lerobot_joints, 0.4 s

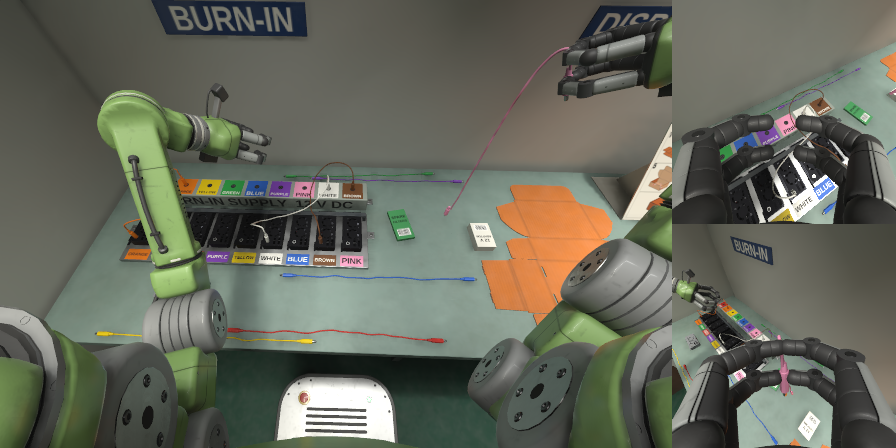R joints 44 21 97 26 131 -148 111, 528 -321 514, 62 61 -50, 70 -71 0, 0, tips 18 -5 129, 18 4 129, -18 10 129, -18 -10 129. L joints 16 -13 84 66 75 -119 100, 599 193 312, 65 -41 -64, -53 -85 0, 21, tips 19 18 131, 18 -18 130, -18 -18 130, -18 18 130. Torso joints 675. Base. Camera 105 1 710, 57 1 -82, 2 -100 0
{"right_j1.pos": 43.6, "right_j2.pos": 21.4, "right_j3.pos": 96.6, "right_j4.pos": 26.2, "right_j5.pos": 130.6, "right_j6.pos": -148.5, "right_j7.pos": 111.3, "right_grip.pos": 0, "right_thumb_x.pos": 18.3, "right_thumb_y.pos": -5.1, "right_thumb_z.pos": 129.2, "right_index_x.pos": 18.4, "right_index_y.pos": 4.3, "right_index_z.pos": 129.1, "right_middle_x.pos": -18.4, "right_middle_y.pos": 9.9, "right_middle_z.pos": 129.1, "right_ring_x.pos": -18.4, "right_ring_y.pos": -9.9, "right_ring_z.pos": 129.2, "left_j1.pos": 15.5, "left_j2.pos": -13.3, "left_j3.pos": 84.2, "left_j4.pos": 65.9, "left_j5.pos": 75.2, "left_j6.pos": -118.9, "left_j7.pos": 99.8, "left_grip.pos": 16, "left_thumb_x.pos": 18.6, "left_thumb_y.pos": 18.5, "left_thumb_z.pos": 130.7, "left_index_x.pos": 18.4, "left_index_y.pos": -18.1, "left_index_z.pos": 130.3, "left_middle_x.pos": -18.4, "left_middle_y.pos": -18.1, "left_middle_z.pos": 130.3, "left_ring_x.pos": -18.4, "left_ring_y.pos": 18.3, "left_ring_z.pos": 130.3, "t1.pos": 674.6, "forward.pos": 0.0, "left.pos": 0.0, "turn_left.pos": 0.0}

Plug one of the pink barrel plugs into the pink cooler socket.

{"right_j1.pos": 43.2, "right_j2.pos": 21.7, "right_j3.pos": 96.0, "right_j4.pos": 26.4, "right_j5.pos": 129.9, "right_j6.pos": -148.1, "right_j7.pos": 111.0, "right_grip.pos": 0, "right_thumb_x.pos": 18.4, "right_thumb_y.pos": 12.0, "right_thumb_z.pos": 115.5, "right_index_x.pos": 18.4, "right_index_y.pos": -20.7, "right_index_z.pos": 107.6, "right_middle_x.pos": -18.4, "right_middle_y.pos": -15.4, "right_middle_z.pos": 109.3, "right_ring_x.pos": -18.4, "right_ring_y.pos": 15.5, "right_ring_z.pos": 109.4, "left_j1.pos": 15.5, "left_j2.pos": -12.7, "left_j3.pos": 83.8, "left_j4.pos": 65.4, "left_j5.pos": 74.9, "left_j6.pos": -118.6, "left_j7.pos": 99.5, "left_grip.pos": 16, "left_thumb_x.pos": 18.1, "left_thumb_y.pos": 18.6, "left_thumb_z.pos": 130.7, "left_index_x.pos": 18.4, "left_index_y.pos": -17.9, "left_index_z.pos": 130.0, "left_middle_x.pos": -18.4, "left_middle_y.pos": -17.9, "left_middle_z.pos": 130.3, "left_ring_x.pos": -18.4, "left_ring_y.pos": 18.1, "left_ring_z.pos": 130.1, "t1.pos": 674.7, "forward.pos": -108.4, "left.pos": -14.5, "turn_left.pos": 0.0}
